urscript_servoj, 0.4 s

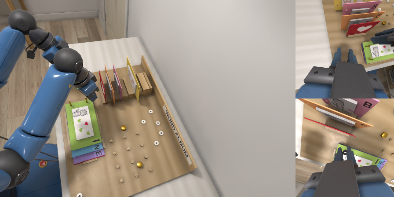R joints -45 24 99 -4 -111 14, 450 139 93, 18 10 -98, 50 -87 0, 17. L joints 27 -9 141 26 -105 -34, 415 282 124, 54 -20 -82, -34 -94 0, 24. Torso joints 622. Base. Camera 444 -284 692, 30 49 -82, 93 -34 14
servoj([-0.7893, 0.4180, 1.7292, -0.0615, -1.9422, 0.2381]) # right
rq_move(210) # right
servoj([0.4763, -0.1578, 2.4589, 0.4540, -1.8283, -0.6004]) # left
rq_move(190) # left
set_torso([0.622])
set_base([0.000, 0.000, 0.0000])

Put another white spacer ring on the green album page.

servoj([-0.8468, 0.4243, 1.6977, -0.0688, -1.9209, 0.2928]) # right
rq_move(254) # right
